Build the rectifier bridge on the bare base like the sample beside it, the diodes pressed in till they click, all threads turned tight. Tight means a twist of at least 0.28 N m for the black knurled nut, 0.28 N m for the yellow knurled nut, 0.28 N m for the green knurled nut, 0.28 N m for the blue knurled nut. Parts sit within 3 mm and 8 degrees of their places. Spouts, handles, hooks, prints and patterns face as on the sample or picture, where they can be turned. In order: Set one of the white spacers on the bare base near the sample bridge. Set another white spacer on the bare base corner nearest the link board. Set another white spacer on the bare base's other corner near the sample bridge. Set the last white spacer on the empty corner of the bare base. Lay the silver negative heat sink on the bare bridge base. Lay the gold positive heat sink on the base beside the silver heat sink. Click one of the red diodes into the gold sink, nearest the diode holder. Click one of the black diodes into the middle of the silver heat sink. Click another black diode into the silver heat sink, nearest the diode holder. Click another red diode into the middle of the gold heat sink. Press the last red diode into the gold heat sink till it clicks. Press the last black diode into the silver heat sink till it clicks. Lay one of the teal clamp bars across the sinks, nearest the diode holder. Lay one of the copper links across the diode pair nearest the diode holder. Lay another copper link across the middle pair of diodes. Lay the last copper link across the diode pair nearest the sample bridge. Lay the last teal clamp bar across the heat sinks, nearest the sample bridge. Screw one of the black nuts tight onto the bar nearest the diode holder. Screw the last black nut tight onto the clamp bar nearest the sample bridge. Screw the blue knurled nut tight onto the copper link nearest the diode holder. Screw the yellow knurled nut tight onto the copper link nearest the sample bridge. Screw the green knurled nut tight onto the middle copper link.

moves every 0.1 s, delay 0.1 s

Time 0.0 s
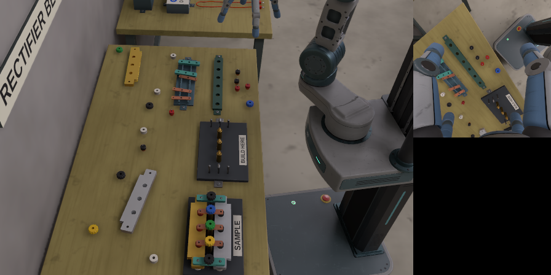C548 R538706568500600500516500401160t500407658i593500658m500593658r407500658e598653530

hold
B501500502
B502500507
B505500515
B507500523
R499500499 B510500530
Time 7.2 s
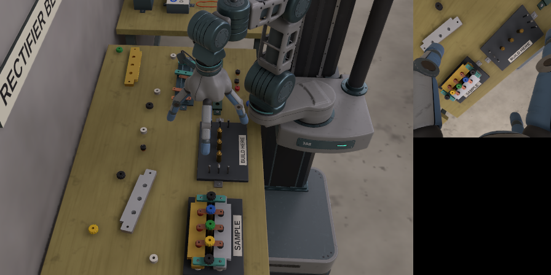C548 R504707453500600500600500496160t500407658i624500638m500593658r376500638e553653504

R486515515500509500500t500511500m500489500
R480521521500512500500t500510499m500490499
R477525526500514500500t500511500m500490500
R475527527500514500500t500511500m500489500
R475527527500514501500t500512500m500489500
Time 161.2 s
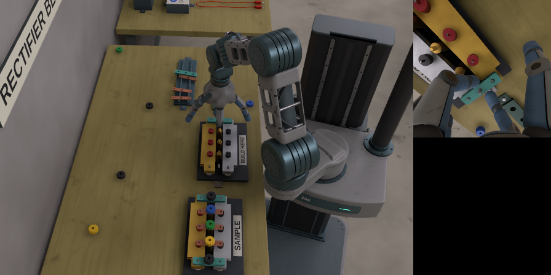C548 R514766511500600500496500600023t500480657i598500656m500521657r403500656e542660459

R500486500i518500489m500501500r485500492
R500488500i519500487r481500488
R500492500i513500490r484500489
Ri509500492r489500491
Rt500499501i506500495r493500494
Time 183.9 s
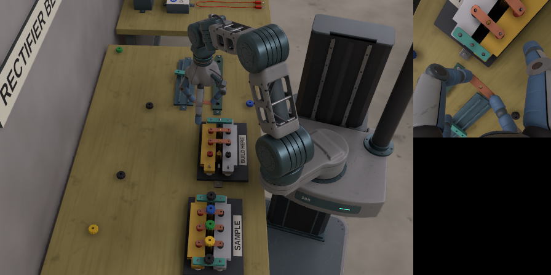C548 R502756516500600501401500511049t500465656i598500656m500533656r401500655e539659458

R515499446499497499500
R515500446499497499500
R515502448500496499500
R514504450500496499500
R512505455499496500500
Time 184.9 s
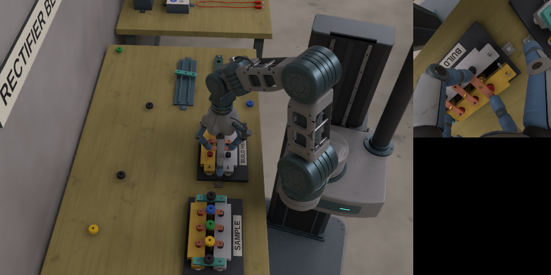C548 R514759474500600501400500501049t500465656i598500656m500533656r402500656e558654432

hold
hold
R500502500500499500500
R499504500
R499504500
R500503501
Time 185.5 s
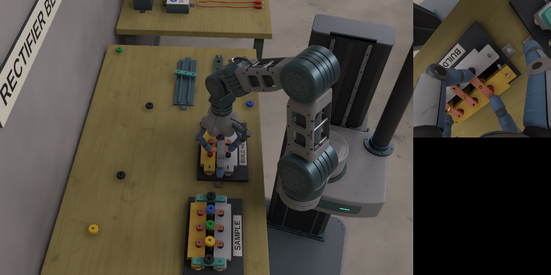C548 R514761474500600500400500500049t500465656i598500656m500533656r402500656e557654433

R500503501
R500504500
R500505499
R500504500
R500502500
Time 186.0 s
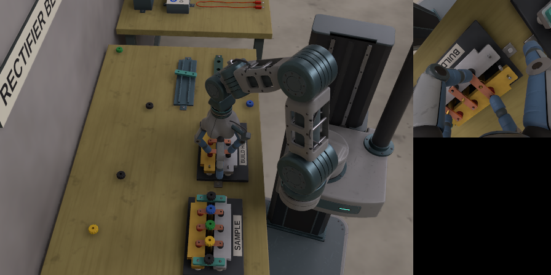C548 R514763474500600500400500500049t500465656i598500656m500533656r401500655e556654434

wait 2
Rm500492497r501500500
R500500500t500502499i507500497m500496498r495500498
Rt500497500i517500490m500504500r483500490
R500499500t500493501i520500487m500509501r485500491
R500495501i516500489m500510502r486500490
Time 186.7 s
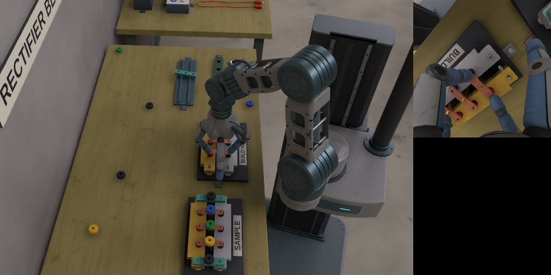C548 R514763474500600501400500500051t500464656i608500650m500534656r392500650e556654434

R500491500i513500490r489500491
R500487500r490500492
R500485501m500501500
R498488506500503500500
R496493514500507500500
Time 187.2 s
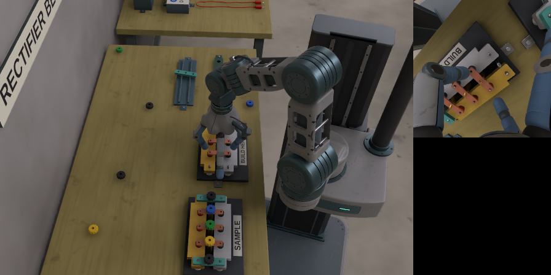C548 R514757474500600500400500501065t500458657i624500639m500542658r377500639e558653432

R493497525500512500500
R491500535499517500500
R489500542499519500500
R487500545500520500500
R487500546501520500500
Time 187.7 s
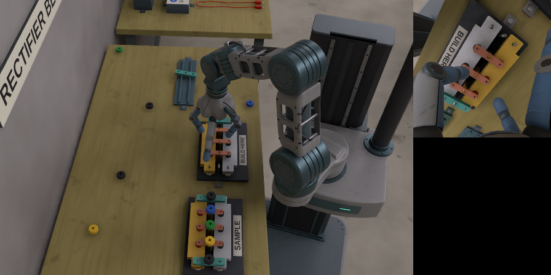C548 R509756491500600499404500528065t500458657i624500638m500542657r376500638e547655444

R488500546501521500500
R488500546500521501500
R487500546500520501500
R487500546501520500500
R488500546501520500500
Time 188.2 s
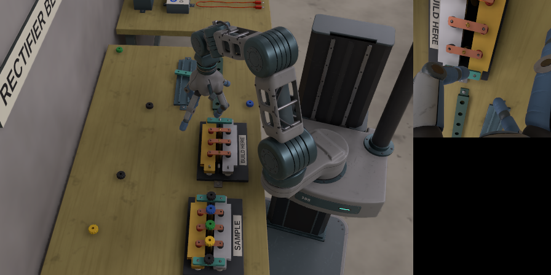C548 R502756516500600499422501563065t500458657i624500638m500542657r376500638e536660463

R488500546500520501500e485516535
R488500546500520501500
R487500545501520501500
R487501546501520500500
R488503546500520500500
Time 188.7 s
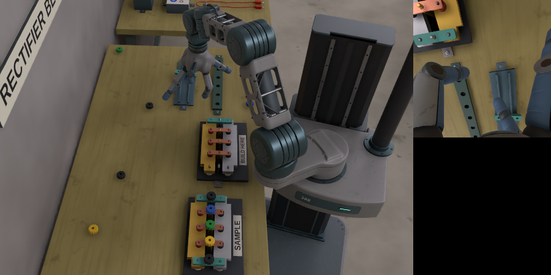C548 R495756541500600500451500587065t500458657i624500638m500542657r376500638e527669484

R488506546501520501500
R487513546501519501500
R487520545501519501500
R488522543501520501500
R490520538500519501500
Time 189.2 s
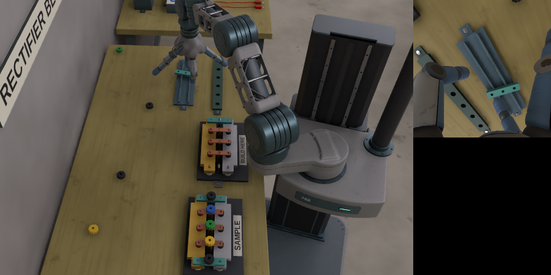C548 R488762566500600500487500599065t500458657i624500638m500542657r376500638e520682506

R492515528500514501500
R495510519501509501500
R497504508
R499501502
hold
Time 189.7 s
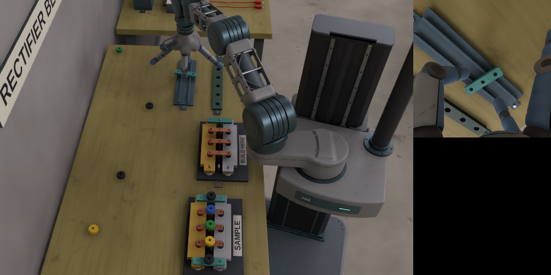C548 R485768577500600500506500600065t500458657i624500638m500542657r376500638e519688515

R500500499500500500500
hold
Rt500505500m500495500
R500503499
R499507498t500505500m500495500
R499508499t500505500m500495500
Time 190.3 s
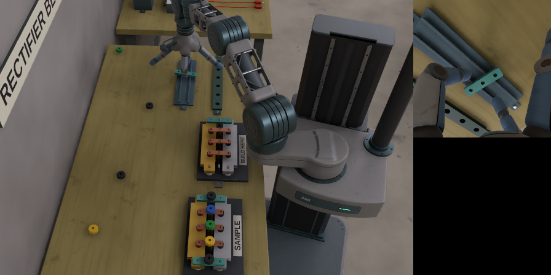C548 R485770577500600500506500600056t500463657i624500638m500538657r376500638e518689515

R500507500t500505500m500495500
R501505500t500505500m500495500
R501505500t500505500m500495500
R500504500t500505500m500495500
R500503500t500505500m500495500
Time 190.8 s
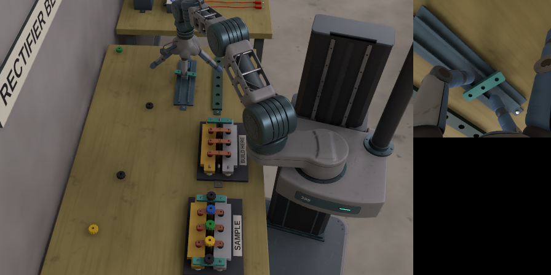C548 R485773577500600500506500600041t500471657i624500638m500530657r376500638e518690515

R500502500t500505500m500495500
R500502500t500505500m500495500
Rt500505500m500495500
Rt500505500m500495500
Rt500505500m500495500
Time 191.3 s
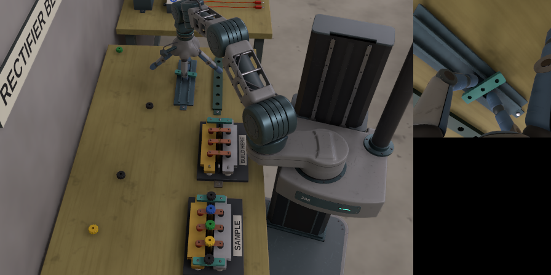C548 R485774577500600500506500600026t500479657i624500638m500523657r376500638e518690515

Rt500505500m500495500
Rt500505500m500495500
Rt500505500m500495500
Rt500501499m500497499
Rt500504497i498500501m500492495r502500501
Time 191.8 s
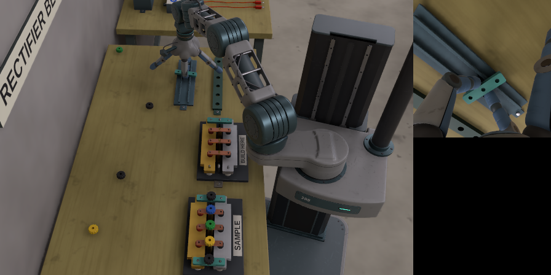C548 R485773577500600500506500600017t500484658i624500638m500519658r376500638e518690515

Rt500508495i495500505m500486492r505500505
R500499500t500510495i493500506m500485492r507500506
R500495500i493500505r507500505
R501490499i493500505m500487493r507500505
R502484493501499500500i493500505r507500505
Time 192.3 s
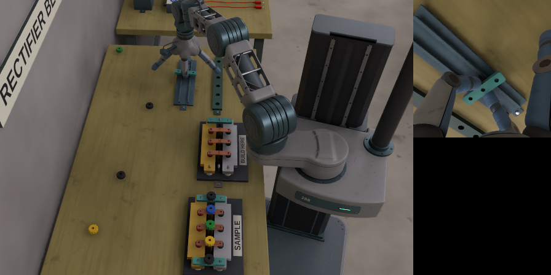C548 R485771577500600500506500600014t500484657i615500645m500517657r385500645e518689515

R504478484i493500505r507500505
R506474471500498499500i493500505r507500505
R510475461i493500504r507500505
R512481454499498500500i493500504r507500504
R513489450500497500500i493500504r506500503
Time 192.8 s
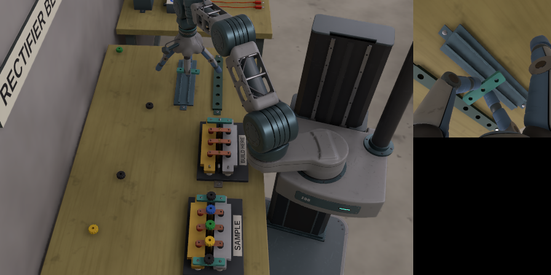C548 R489760560500600500503500600014t500484657i605500652m500517657r395500652e522677498

R513496449500497499500i493500504
R512499448499498499500r504500502
R513499449499498499500r505500502
R513499449499497500500
R513500448500497500500
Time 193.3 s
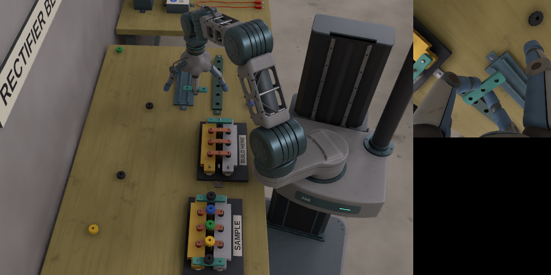C548 R496758533499600500498499600014t500484657i598500656m500517657r402500656e531666475

R513500449500498499500
R513500449499498499500
R513500449499498499500
R513500449499497499500
R513499449499497500500
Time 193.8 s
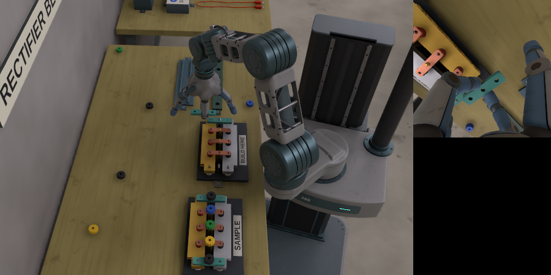C548 R503759505500600501493499600014t500484657i598500656m500517657r403500656e541659453

R513500449499498500500
R513500450500498499500
R512500449500497499500
R512500450499497500500
R512500453499498500500
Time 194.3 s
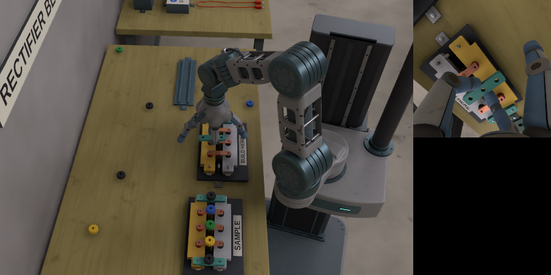C548 R510759477500600501489499599014t500484657i598500656m500517657r403500656e554654435

R511501458500498499500
R508503468500498499500
R505506479
R502507490499499500500
R500507497
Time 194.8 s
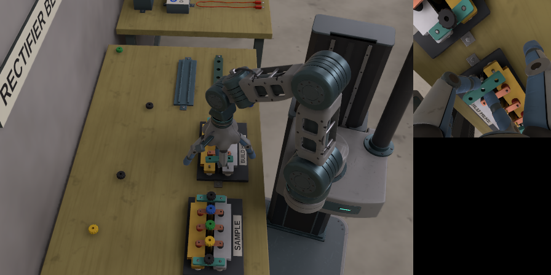C548 R514761462500600501486499599014t500484657i598500656m500517657r403500656e562653428

R500504500499500500500
hold
hold
R499502500500504500500
R499504500500507500500
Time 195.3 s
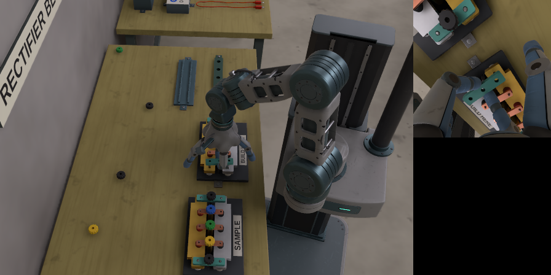C548 R514762462500600500488500599014t500484657i598500656m500517657r403500656e561653429

R499505500500506500500
R500504500
R500504499
R500504500
R500506500
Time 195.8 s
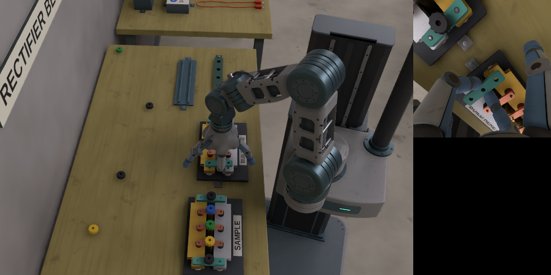C548 R514765462500600500494500600014t500484657i598500656m500517657r403500656e559654430

R500509500
R500508500
R500505500
hold
hold
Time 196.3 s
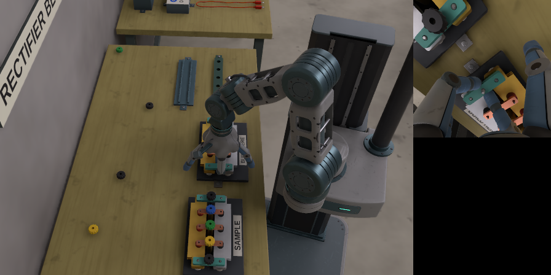C548 R514768462500600500494500600014t500484657i598500656m500517656r403500656e557654431

hold
Rt500504498m500493497
R500499500t500499500m500499500
Rt500498500m500502500
R500499500t500497500m500503500
R500496500
R500491500t500497500i502500499r498500499
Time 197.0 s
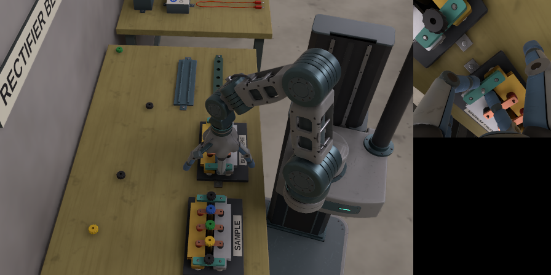C548 R514767462500600500494500600020t500481657i598500656m500520657r403500656e558654430

R500484500i513500493r488500493
R500478500t500498500i515500491m500501500r482500490
R500481500i514500491r484500490
R500488500t500499500i509500494r484500489
Ri506500495
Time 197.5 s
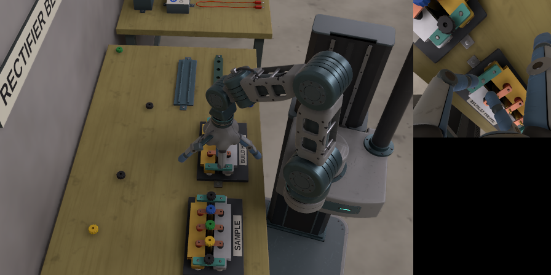C548 R514758462500600500494500600024t500479657i614500646m500522657r384500645e563653427

Rt500499501i506500495r492500494
R500500500i506500495
Ri505500495m500501500r498500498
Ri504500496m500501501
Rt500490503i499500501m500511504r503500503
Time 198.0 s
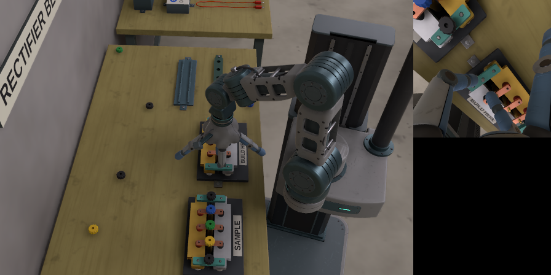C548 R514758462500600500494500600026t500477658i622500640m500522657r377500639e563653427

Rt500467506i488500509m500533507r513500510
Rt500449503i477500515m500556503r523500515
Rt500443496i475500515m500559497r526500515
Rt500460494i482500510m500542494r519500510
Rm500522494
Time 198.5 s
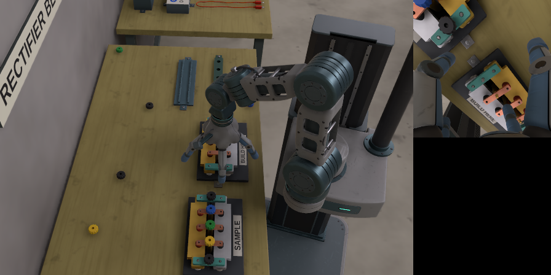C548 R514758462500600500494500600153t500413660i598500656m500585661r402500655e563653427

Rt500494498
hold
R499500501500499500500t500506499i493500500m500495499r507500500
R495500506500494500500t500512500i487500500m500488500r512500500
R490500512500487500500t500512500m500488500r512500500
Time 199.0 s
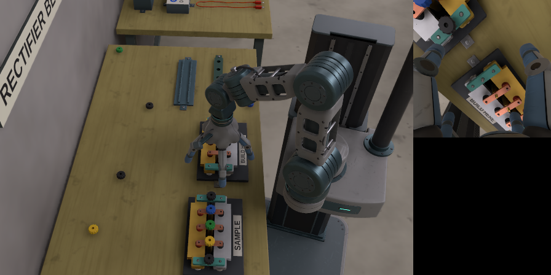C548 R513758463500600500490500599155t500413658i588500658m500587658r412500658e562653428

R482501522500477500500t500512500i490500500m500489500r511500500
R475501531500468500500t500511500i489500500m500489500r511500500
R470501538500463500500t500511500i489500500m500489500r511500500
R468501541500461501500t500511500i490500500m500489500r511500500e468512530
R467501542500461501500t500511500i490500500m500489500r511500500
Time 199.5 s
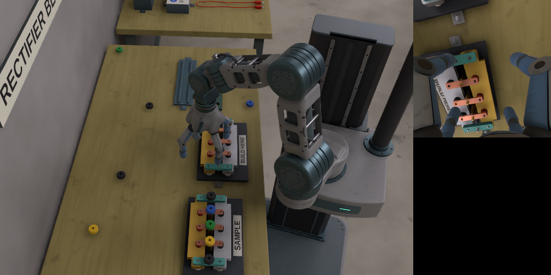C548 R500758480500600499436501577120t500432658i571500658m500570658r429500658e547657440

R468501541501462501500t500511500i489500500m500489500r511500500
R467502541501462501500t500511500i489500500m500489500r511500500
R467502541501461501500t500511500i489500500m500489500r511500500
R467501541500461500500t500512500i489500500m500488500r512500500
R467501542500461500500t500512500i488500500m500488500r512500500
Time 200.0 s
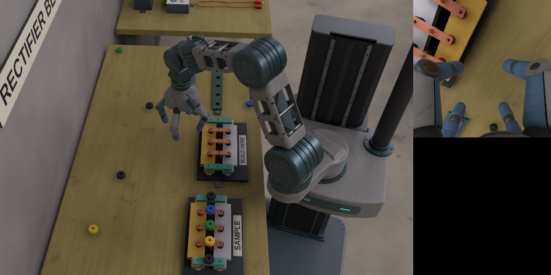C548 R482759502500600499401501515086t500449658i556500658m500554658r446500658e529664457

R467504542501461501500t500512500i488500500m500488500r512500500
R467506541501462501500i487500500m500487500r512500500
R467511541500462501500t500506500i487500500m500493500r511500500
R468517541500461501500t500504500i493500500m500494500r506500500
R470520539500462501500t500502499i497500499m500497499r502500499
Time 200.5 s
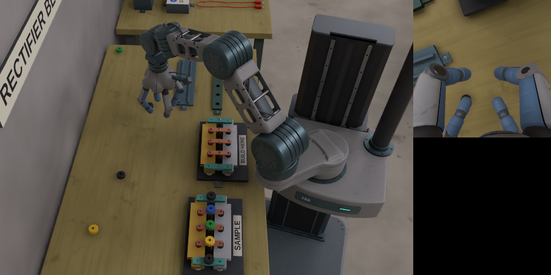C548 R464764525501600499416500445058t500463658i538500658m500539658r462500658e513676478

R472519534501464501500t500506499i494500498m500491498r507500498
R479515525501473501500t500501500i498500500m500498500r502500500
R487510516501482501500i499500500
R494504507501491501500
R498501502m500501500
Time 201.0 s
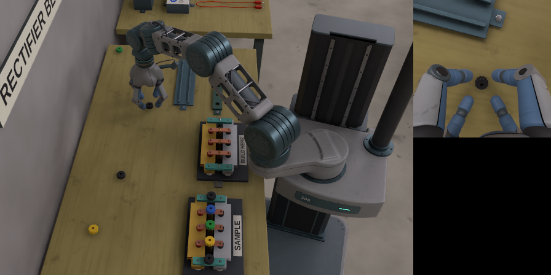C548 R454771537501600500448500415052t500465658i535500657m500536658r464500658e505686490

Rt500499500
hold
R500501499t500505500i495500500m500495500r505500500
R500507499500500501500
R501512498t500505500i495500500m500495500r505500500
R501512499t500505500i495500500m500495500r505500500
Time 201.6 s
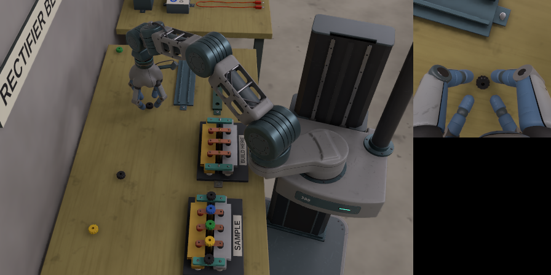C548 R454773537500600500448500415044t500469658i532500657m500532657r468500658e505686490

R500508499t500505500i495500500m500495500r505500500
R500504500t500505500i495500500m500495500r505500500
R500501500t500505500i495500500m500495500r505500500
Rt500505500i495500500m500495500r505500500
Rt500505500i495500500m500495500r505500500
